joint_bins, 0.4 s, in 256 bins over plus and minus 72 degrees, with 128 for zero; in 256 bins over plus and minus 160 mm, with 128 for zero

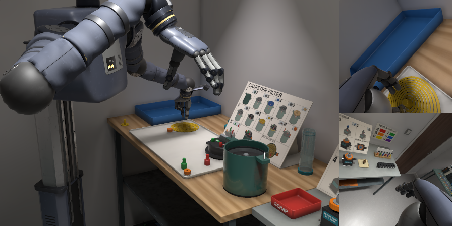R joints 75 68 -43 129 -105 99 -127, 448 -278 1361, 0 0 -100, 100 0 0, 96, tips 15 -12 123, 21 106 124, 4 106 125, -13 107 122, -28 104 102. L joints -28 51 29 55 23 -61 89, 126 812 919, -1 0 -100, 49 -87 0, 28, tips 15 -25 124, 24 -68 125, 6 -69 125, -10 -40 66, -21 -40 60. Torso joints 924. Base. Camera 667 -1116 1578, -29 91 -31, 95 31 -1

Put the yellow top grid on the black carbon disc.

128 128 128 128 128 128 128 255 128 128 128 128 128 128 128 128 128 128 128 128 128 128 128 132 127 125 124 126 131 128 76 128 128 128 128 128 128 128 128 128 128 128 128 128 128 128 128 128 128 128
